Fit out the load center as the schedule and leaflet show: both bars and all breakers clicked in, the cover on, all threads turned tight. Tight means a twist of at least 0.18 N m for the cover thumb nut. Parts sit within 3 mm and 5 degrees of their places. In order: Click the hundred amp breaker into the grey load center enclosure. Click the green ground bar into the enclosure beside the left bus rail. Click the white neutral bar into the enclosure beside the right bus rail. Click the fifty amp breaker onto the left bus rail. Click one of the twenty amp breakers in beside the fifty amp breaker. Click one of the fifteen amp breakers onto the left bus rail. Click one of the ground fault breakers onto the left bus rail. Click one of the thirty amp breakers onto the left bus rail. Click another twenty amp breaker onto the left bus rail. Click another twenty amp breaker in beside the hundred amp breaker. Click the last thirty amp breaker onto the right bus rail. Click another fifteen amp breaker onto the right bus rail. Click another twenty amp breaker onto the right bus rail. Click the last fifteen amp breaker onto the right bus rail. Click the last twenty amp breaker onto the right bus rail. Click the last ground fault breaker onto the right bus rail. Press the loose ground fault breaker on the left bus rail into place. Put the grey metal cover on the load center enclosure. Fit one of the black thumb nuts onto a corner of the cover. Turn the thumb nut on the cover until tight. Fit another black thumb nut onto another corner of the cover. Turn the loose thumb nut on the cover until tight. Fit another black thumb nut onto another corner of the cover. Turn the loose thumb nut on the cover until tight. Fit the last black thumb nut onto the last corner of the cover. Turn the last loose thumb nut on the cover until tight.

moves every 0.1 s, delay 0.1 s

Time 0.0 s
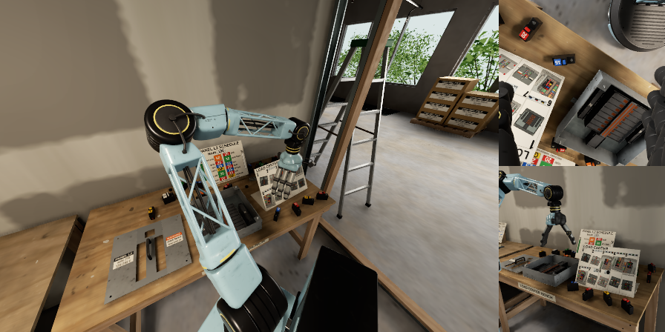C533 R549630413500600500447500415152t500408676i530590678m500590678r470590678e450538357

hold
Ri500503499r500503499
Ri500513494r500513494
Ri500520490r500520490
Ri500528483r500528483
Ri500522485r500522485
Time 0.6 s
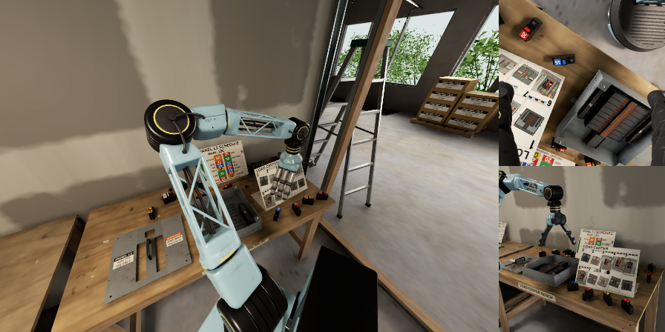C533 R549629413500600500447500415152t500408676i530605671m500590678r470605671e450538357

Ri500512490r500512490
Ri500506494r500506494
Ri500504496r500504496
Ri500505495r500505495
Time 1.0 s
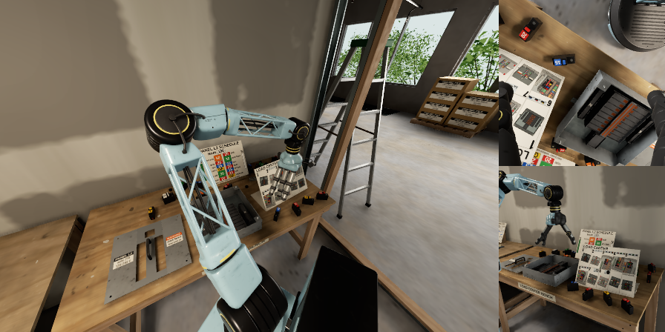C533 R549629413500600500447500415152t500407676i530619662m500590678r470619662e450538357

R491502502500497500500t500504500m500497500
R477506506500493500500t500507500m500493500
R459511511500486500500t500510500m500490500
R447515515499479500500t500511500m500490500
R441516517499473500500t500510499m500490499
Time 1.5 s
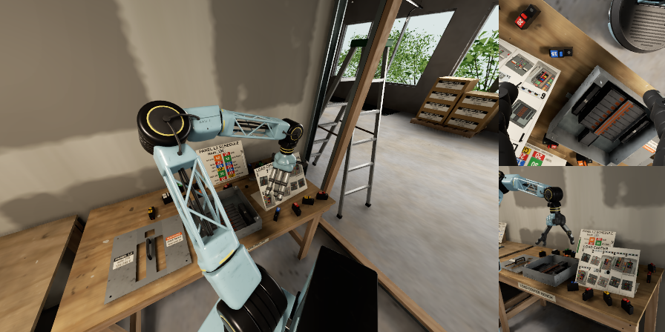C533 R540632415500600500456500410145t500414676i530619662m500583679r470619662e445538353

R439516517499469500500t500508499m500490499
R439516516500467501500t500506499m500489499
R439517517500465501500t500506500m500489500e489495479
R440517517499463501500t500507500m500489500e491497483
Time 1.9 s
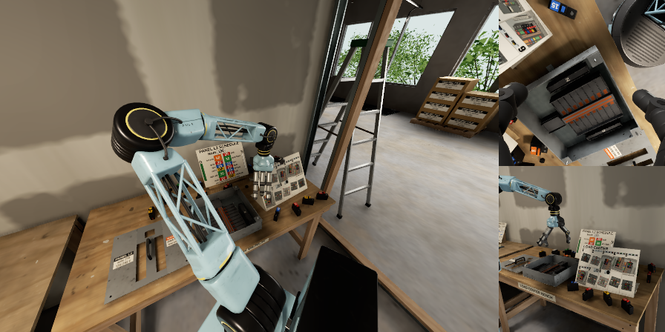C533 R516639422501600499496499400121t500425676i530619662m500570678r470619662e438537343

R439517517499461500500t500508500m500489500
R439516517499460500500t500508500m500489500
R440515517500459501500t500509500m500489500
R440516517500457501500t500509500m500488500
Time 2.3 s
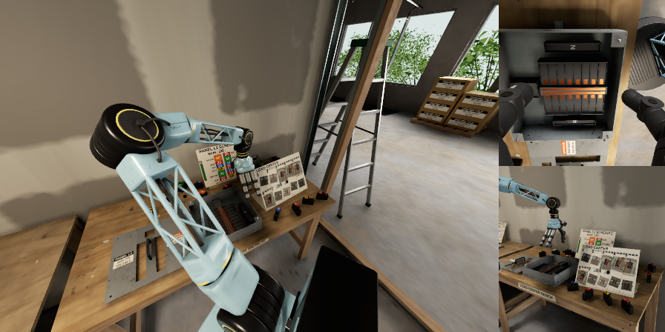C533 R491646429502600497550496413101t500432676i530619662m500556678r470619662e434536337

R440517517500456500500t500509500m500489500
R439516517500456500500t500509500m500495500e493504499
R439516517500456500500t500509500m500496500
R439517517500455500500t500509500
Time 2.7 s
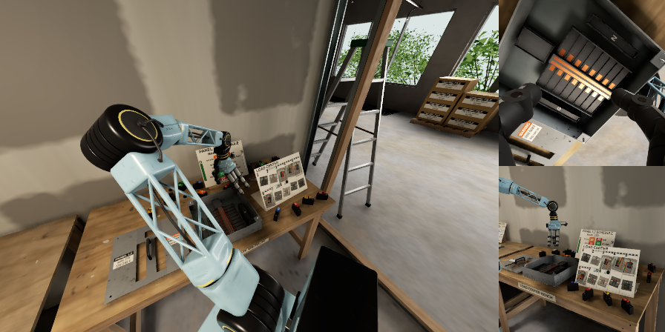C533 R466652436504600498591495459079t500442676i530619662m500544678r470619662e433536336

R440517517501455500500t500509500
R440516517501455500500t500501500
R440516516501455500500t500507499i500504497m500487498r500504497
R440517517501455500500t500502500i500505495m500499500r500505495
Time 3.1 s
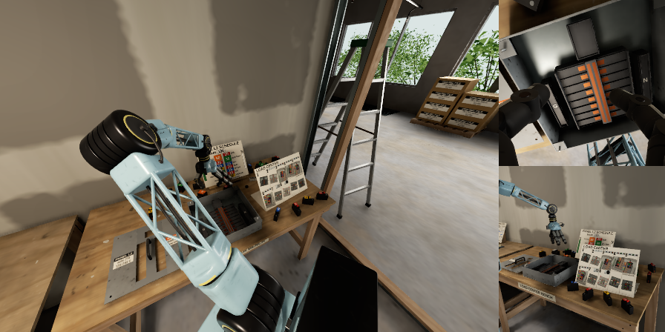C533 R441660443506600501597494523069t500450676i530619662m500543678r470619662e430540338

R440517517501456500500t500505500e492515512
R441517517501457500500i500503497m500506501r500503497e491517513
R441517517501458501500e492518515
R441516518502459501500
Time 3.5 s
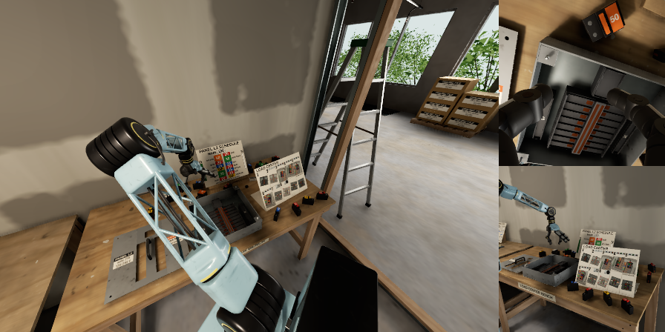C533 R416666449506600505564493576063t500454676i530624657m500541678r470624657e427546344

R441517518502460501500
R441517518502461501500
R441518518501463501500
R442519518501465501500
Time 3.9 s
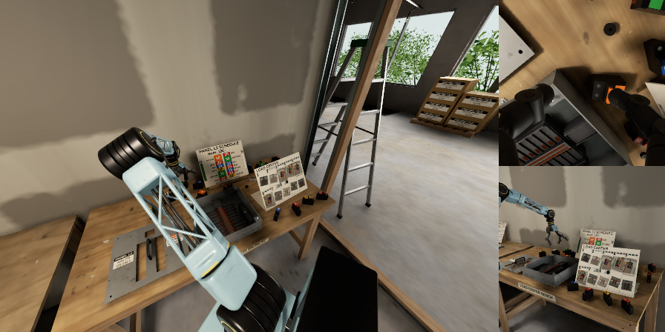C533 R391673456502600508511492599063t500455676i530625657m500542678r470625657e423555352

R442521518501467501500
R446526517501470502500
R451533517501472502500
R464536514501478502500
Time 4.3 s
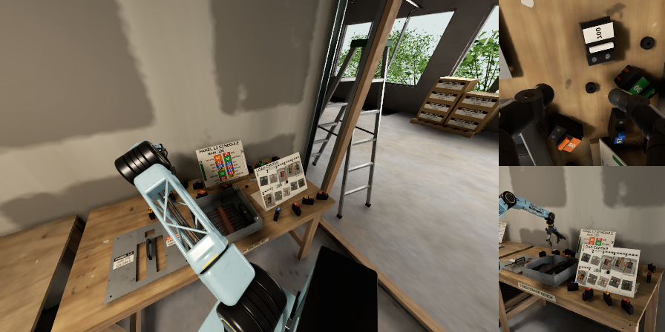C533 R367682463498600509464491593063t500455676i530625657m500542678r470625657e420571362

R480534510501486502500
R493523505501494502500
R500511503501498501500
R501502501
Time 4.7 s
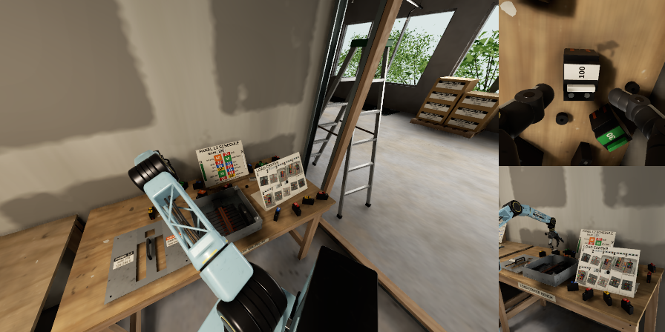C533 R356695467495600508444490582063t500455676i530625657m500542678r470625657e418585369

hold
hold
hold
R502512500500501500500
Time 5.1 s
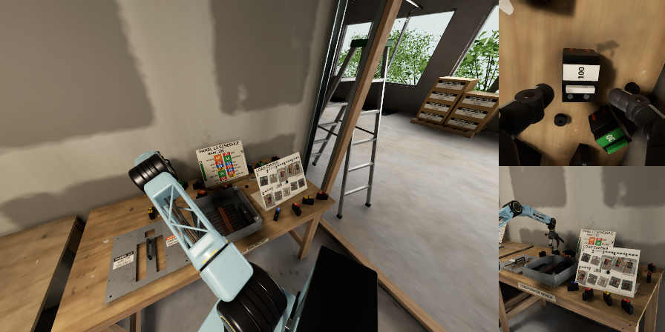C533 R356695467494599509443490582063t500455676i530625657m500542678r470625657e418585369

R502524500500502500500e495512501
R502532501e495517502
R500528501e496516503
R501521501e498513503
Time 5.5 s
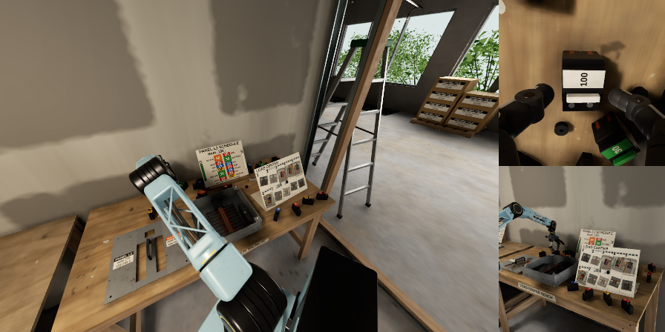C533 R357703467494599508445490583063t500455676i530625657m500542678r470625657e416590370

R500514501
R500507501
hold
hold
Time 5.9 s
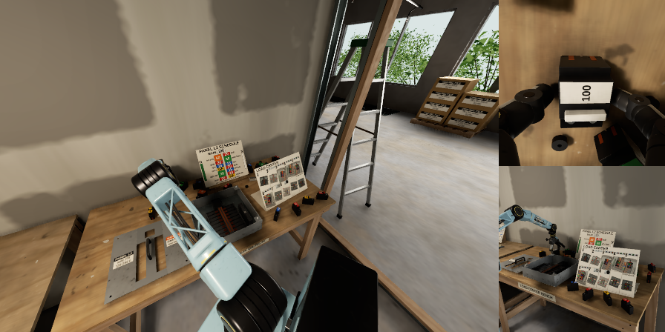C533 R357709468494599509445490583063t500455676i530625657m500542678r470625657e416594371

hold
Rt500502500m500499500
R500500500t500505500m500495500
Rt500509500m500492500
Rt500511500m500489500
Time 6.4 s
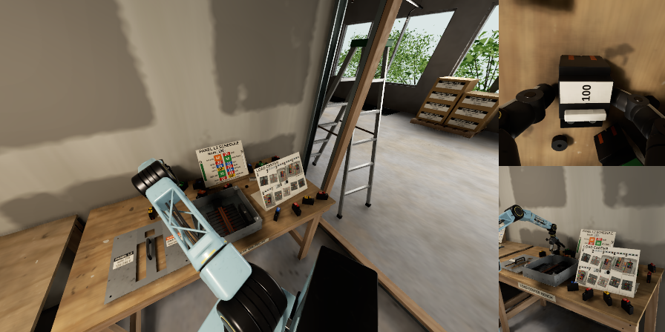C533 R357709468494599509445490583059t500458676i530625657m500539678r470625657e416594371

Rt500512500m500488500
Rt500501500m500499500
Rt500509497i500496503m500485496r500496503
Rt500519494i500493506m500470489r500493506
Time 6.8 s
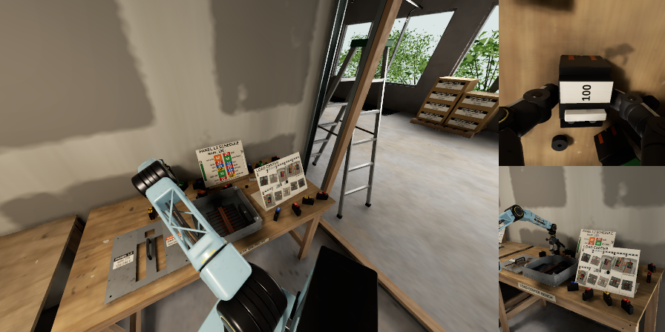C533 R357709468494599509445490583047t500464677i530625657m500534679r470625657e416594371

Rt500527490i500493506m500460483r500493506
Ri500492506r500492506
Rt500527490i500492506m500460483r500492506
Rt500527491i500492506r500492506
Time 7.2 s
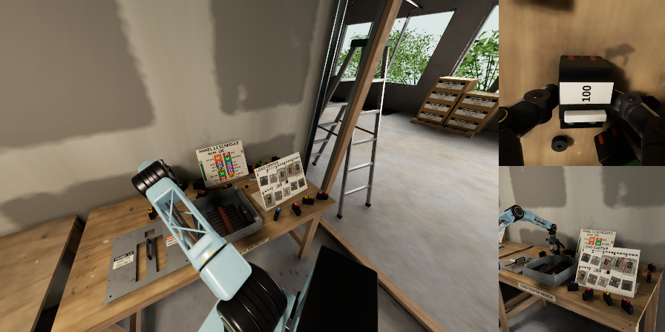C533 R357710468494599509445490583043t500466675i530616664m500532677r470616664e416594371

Ri500492505r500492505
Ri500492505m500459483r500492505
Ri500492505r500492505
R500498500i500492505r500492505
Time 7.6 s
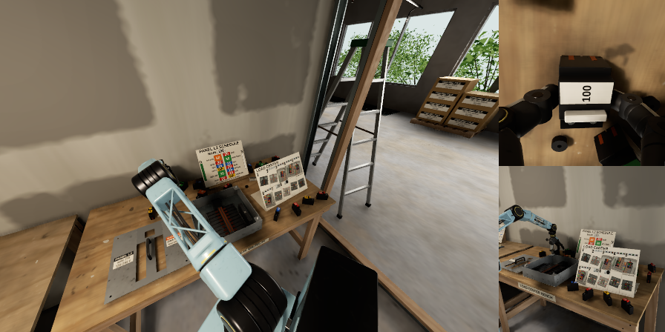C533 R357710468494599509445490583043t500466675i530606670m500532678r470606670e416594371

Ri500492504r500492504
hold
hold
R503481499500499500500i500497501r500497501
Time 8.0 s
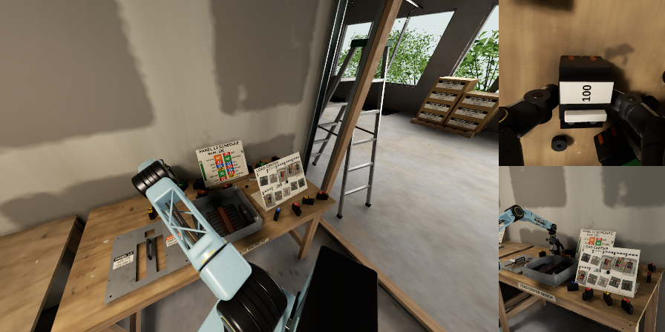C533 R357710468494599509445490583043t500466675i530597675m500532678r470597675e416594371

R508465498500496500500
R523453496500489501500e513454489
R540455493500483500500
R554460491500477500500
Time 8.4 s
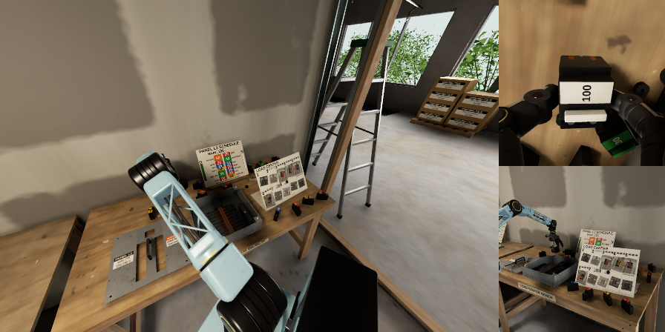C533 R363697467493599508437489577043t500466675i530595676m500532678r470595676e418584369

R561468490499474500500
R565476489499471499500
R566481489499469499500
R567484488499468499500
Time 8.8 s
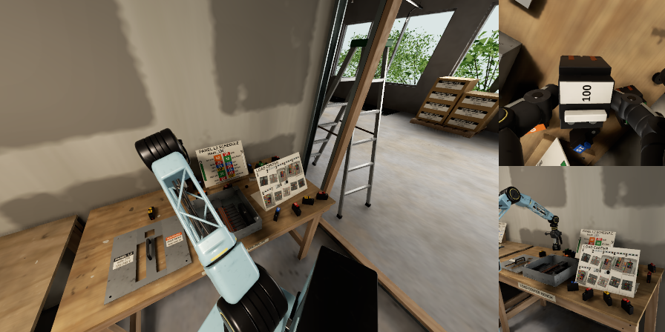C533 R387685462491599506413489547043t500466675i530595676m500532678r470595676e433561367

R568486489499468500500
R568489489499468500500e547471503
R568491488499468499500
R568495488499470499500
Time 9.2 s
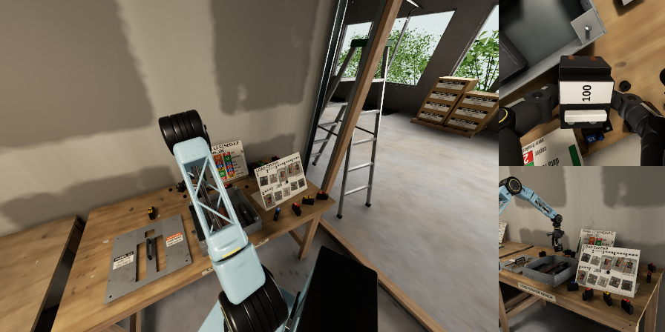C533 R415680458489599501401489504043t500466675i530595676m500532678r470595676e454546368

R568500489499472499500
R564513490499474500500
R555526491499477500500
R536533494499484499500
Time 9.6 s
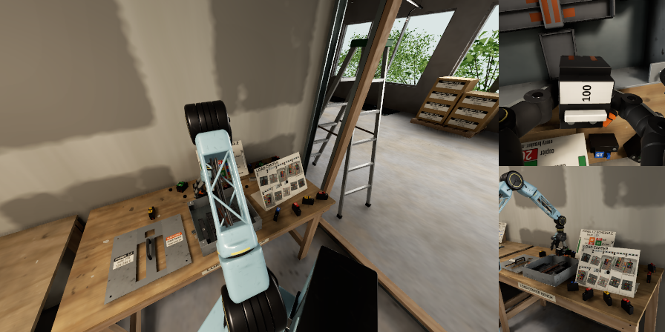C533 R441683453490599497407489465043t500466675i530595676m500532678r470595676e471539370

R517532497500491499500
R503520499
R500508499
hold
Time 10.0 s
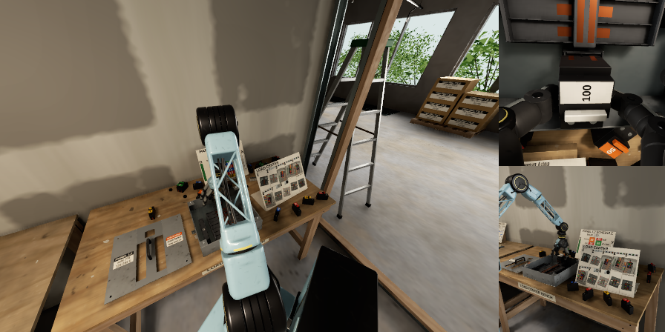C533 R448694452491599496412490454043t500466675i530595676m500532678r470595676e477543376

hold
R496502500499500500500
R494506501
R495508501
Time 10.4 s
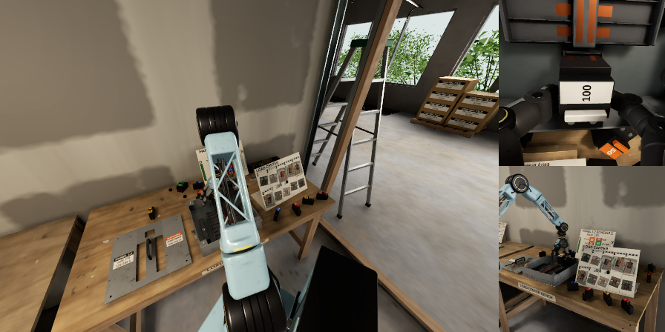C533 R447695452491599495412490454043t500466675i530595676m500532678r470595676e476543377

R498508500
R500507499
R500507499
R500508500
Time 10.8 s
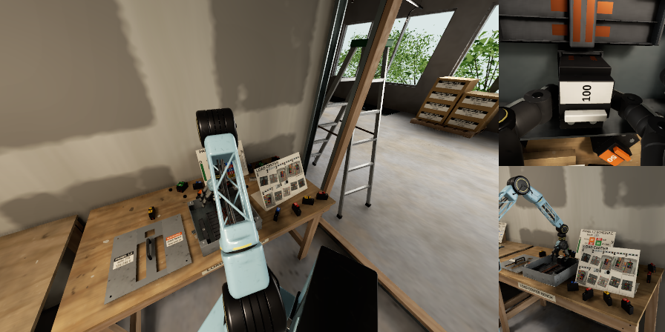C533 R447699452491599495412490454043t500466675i530595676m500532678r470595676e475546379

R500508500
R501509499
R501512500
hold
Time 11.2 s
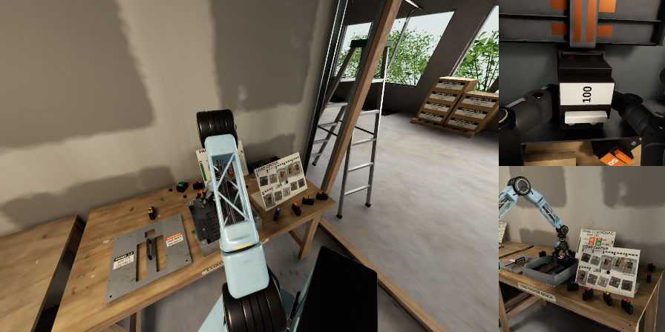C533 R446700453491599495412490454043t500466675i530595676m500533677r470595676e475547380

R500510499
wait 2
R500502499
R500496499
R500495500
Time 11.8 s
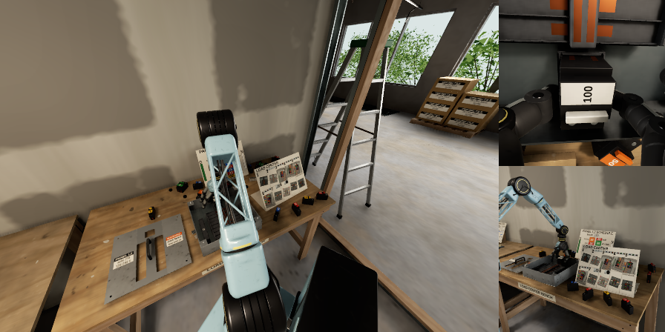C533 R446700453491599495412490454043t500466675i530595676m500533677r470595676e475547380

R501495500e497498497
hold
hold
R501499500t500521494m500469489
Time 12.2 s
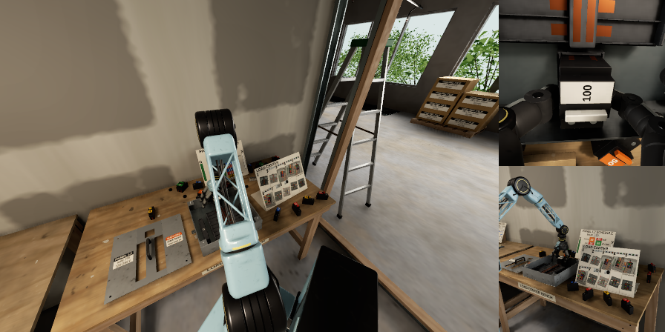C533 R447700452491599495412490454043t500466675i530595676m500533678r470595676e475547379

R500501500t500507498m500489497
Rt500499500m500500501
R500500499m500501500
R500498499t500499500
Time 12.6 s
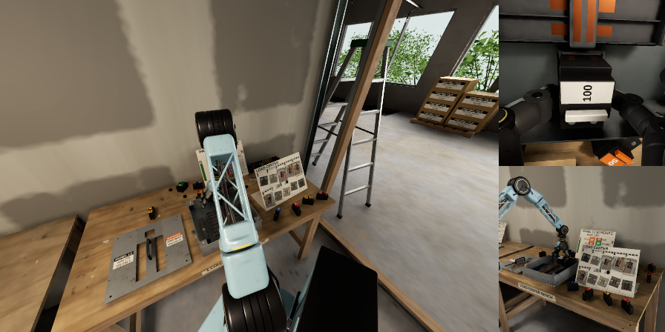C533 R446700453491599495412490454047t500465675i530595676m500535678r470595676e474547379

R499495499t500499500
R499489499t500497500m500502500
R499483499t500493500i500510495m500506500r500510495
R501476501t500489500i500519489m500510500r500519489
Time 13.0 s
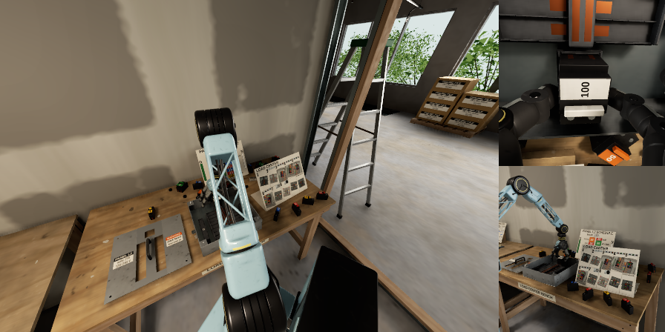C533 R446697452491599495412490454050t500462676i530595676m500536678r470595676e475546378

R504470502t500488500i500520488m500511500r500520488
R505468503t500488500i500518488m500512500r500518488
R505470502t500488500i500513491m500512500r500513491
R503482501t500488500m500512500
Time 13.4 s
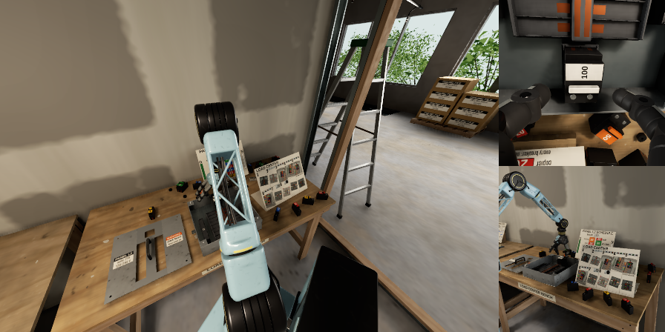C533 R447685453491599495412490454076t500450676i530618662m500549678r470618662e477540373

R501493500t500488500i500504496m500512500r500504496
R500500500t500491500
hold
Ri500502499r500502499
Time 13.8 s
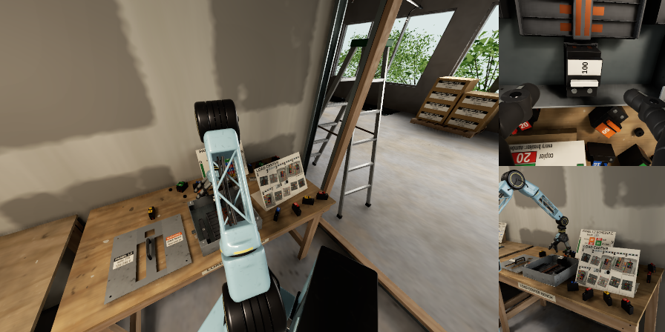C533 R448682453491599495412490454101t500437676i530623658m500561678r470623658e478538371

hold
R500501500
hold
hold
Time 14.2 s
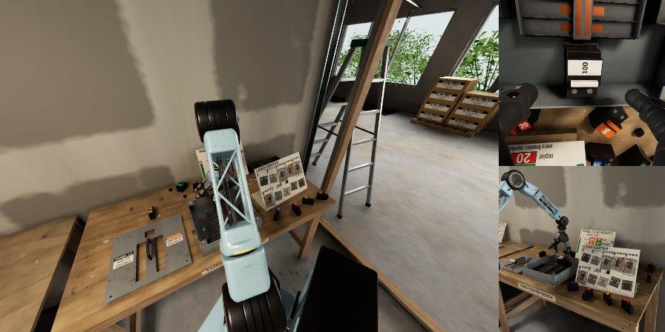C533 R448682453491599495412490454103t500436676i530625657m500562678r470625657e478538372

hold
B503500499
B513500495
B527500489
B541499484
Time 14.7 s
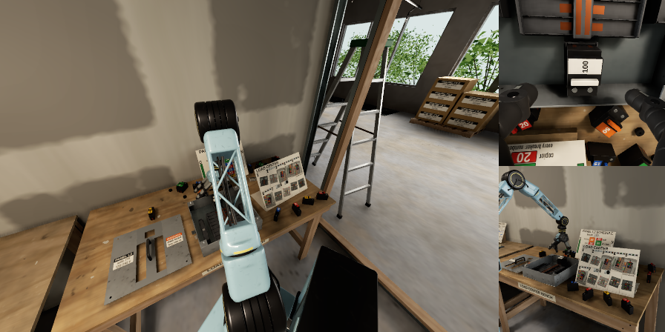C533 R448682453491599495412489454103t500436676i530625657m500562678r470625657e477538372

B552499480
R501501501 B560499477
B564499476
B565498474
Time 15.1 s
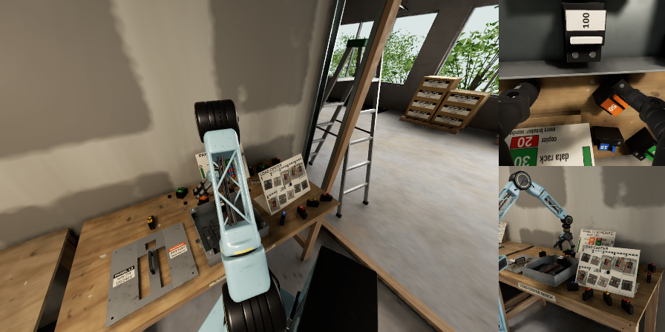C533 R448682453491599495412490454103t500436676i530625657m500562678r470625657e478538372

B561499476
B554499480
B544499484
R500499499 B531499487
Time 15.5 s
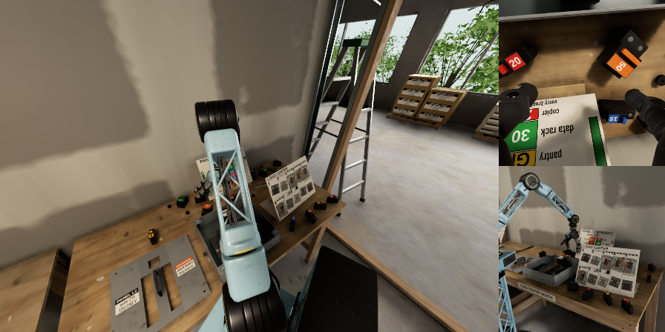C533 R448682453491599495412490454103t500436676i530625657m500562678r470625657e478538371

R500499499 B516500494
hold
hold
hold
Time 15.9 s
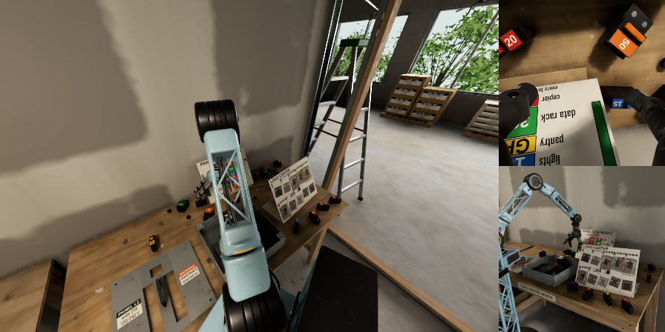C533 R448682453491599495412490454103t500436676i530625657m500562678r470625657e478538372

hold
hold
hold
R500499500
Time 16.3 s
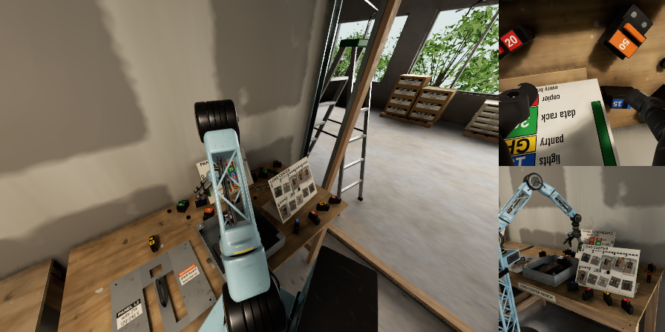C533 R448682453491599495412490454103t500436676i530625657m500562678r470625657e478538372

Re501503497
Re501506495
Re502509493
Re502509492
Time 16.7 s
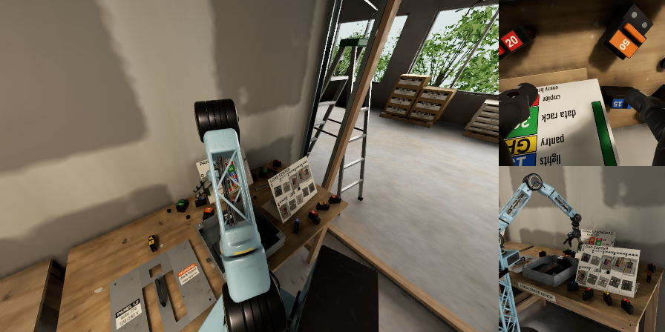C533 R448680453491599495412490454103t500436676i530625657m500562678r470625657e478537371

Re502511491
Re502512492
R500500500e502512492
Re502510493
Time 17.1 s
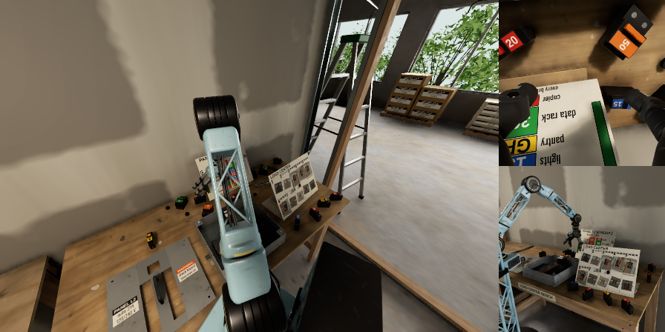C533 R448672453491599495412490454103t500436676i530625657m500562678r470625657e479534367

R500500500e501508495
R500501500e500505498
Re500502500
hold
